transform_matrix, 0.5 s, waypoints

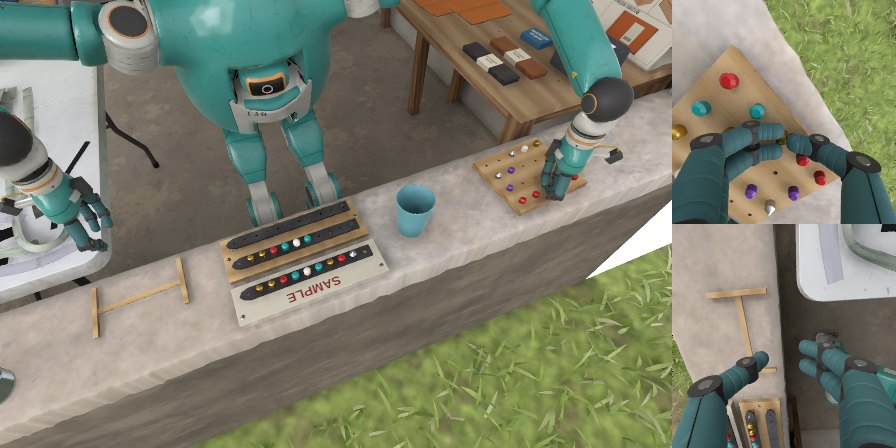R 381 -398 122, -1 1 -100, -100 0 1, 33, tips 0 -25 145, 12 24 146, -12 24 147. L 556 492 20, -1 0 -100, 79 -62 -1, 2, tips 0 11 129, 12 -8 130, -12 -8 131. Base. Camera 901 -101 679, -55 16 -82, 36 93 -5
right matrix: -0.003 -1.000 -0.007 0.381 -1.000 0.003 0.013 -0.398 -0.013 0.007 -1.000 0.122; gripper: 0.033; thumb: 0.000 -0.025 0.145; index: 0.012 0.024 0.146; middle: -0.012 0.024 0.147
left matrix: 0.615 0.788 -0.007 0.556 0.788 -0.615 0.002 0.492 -0.003 -0.007 -1.000 0.020; gripper: 0.002; thumb: 0.000 0.011 0.129; index: 0.012 -0.008 0.130; middle: -0.012 -0.008 0.131
base: 0.000 0.000 0.000

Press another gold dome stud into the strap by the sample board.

right matrix: -0.003 -1.000 -0.006 0.381 -1.000 0.003 0.013 -0.398 -0.013 0.007 -1.000 0.122; thumb: 0.000 -0.026 0.145
left matrix: 0.609 0.793 -0.007 0.552 0.793 -0.609 0.002 0.469 -0.003 -0.006 -1.000 0.060; gripper: 0.000; thumb: 0.000 0.009 0.128; middle: -0.012 -0.007 0.129
